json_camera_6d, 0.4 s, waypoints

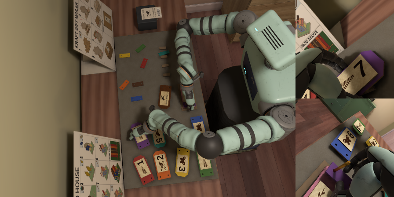R 210 31 1273, 6 36 93, 12 92 -37, 11, tips 15 22 91, 15 54 92, 5 37 54. L -42 178 1242, 2 36 93, 92 -37 12, 58, tips 13 -3 104, 18 -73 105, 3 -73 105. Base. Camera 1248, -5 -35 -93
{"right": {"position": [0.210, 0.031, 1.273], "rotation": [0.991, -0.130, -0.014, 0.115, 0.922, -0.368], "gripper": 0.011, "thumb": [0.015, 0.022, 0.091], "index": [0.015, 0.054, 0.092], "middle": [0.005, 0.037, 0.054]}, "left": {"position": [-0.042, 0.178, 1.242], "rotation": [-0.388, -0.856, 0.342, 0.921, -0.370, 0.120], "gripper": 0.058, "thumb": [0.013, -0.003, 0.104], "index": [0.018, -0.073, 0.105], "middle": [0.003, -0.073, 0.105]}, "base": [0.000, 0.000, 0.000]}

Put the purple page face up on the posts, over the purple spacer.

{"right": {"position": [0.211, 0.036, 1.287], "rotation": [0.992, -0.125, -0.002, 0.115, 0.923, -0.368], "gripper": 0.000, "thumb": [0.014, 0.025, 0.089], "index": [0.015, 0.049, 0.090], "middle": [0.005, 0.037, 0.054]}, "left": {"position": [-0.042, 0.178, 1.242], "rotation": [-0.388, -0.856, 0.341, 0.921, -0.370, 0.120], "gripper": 0.041, "thumb": [0.013, -0.012, 0.104], "index": [0.018, -0.067, 0.105], "middle": [0.003, -0.071, 0.105]}, "base": [0.000, 0.000, 0.000]}
